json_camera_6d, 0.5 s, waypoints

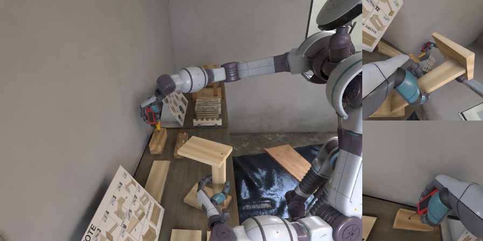R -175 -1 1367, 9 86 50, -92 -12 37, 35, tips 9 28 151, 31 79 154, 8 88 155. L 156 259 977, 55 -44 71, 83 21 -52, 48, tips 22 -24 153, 30 -93 155, 6 -93 155. Base. Camera 1704, -9 -87 -49
{"right": {"position": [-0.175, -0.001, 1.367], "rotation": [-0.381, 0.491, -0.784, -0.921, -0.121, 0.371], "gripper": 0.035, "thumb": [0.009, 0.028, 0.151], "index": [0.031, 0.079, 0.154], "middle": [0.008, 0.088, 0.155]}, "left": {"position": [0.156, 0.259, 0.977], "rotation": [-0.084, -0.872, -0.483, 0.831, 0.206, -0.517], "gripper": 0.048, "thumb": [0.022, -0.024, 0.153], "index": [0.030, -0.093, 0.155], "middle": [0.006, -0.093, 0.155]}, "base": [0.000, 0.000, 0.000]}

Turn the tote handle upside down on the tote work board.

{"right": {"position": [-0.174, -0.007, 1.365], "rotation": [-0.381, 0.492, -0.783, -0.920, -0.120, 0.373], "gripper": 0.021, "thumb": [0.018, 0.068, 0.139], "index": [0.030, 0.057, 0.145], "middle": [0.007, 0.071, 0.149]}, "left": {"position": [0.156, 0.259, 0.977], "rotation": [-0.083, -0.871, -0.484, 0.828, 0.210, -0.520], "gripper": 0.034, "thumb": [0.026, -0.065, 0.141], "index": [0.030, -0.065, 0.148], "middle": [0.007, -0.077, 0.150]}, "base": [-0.001, 0.000, 0.000]}
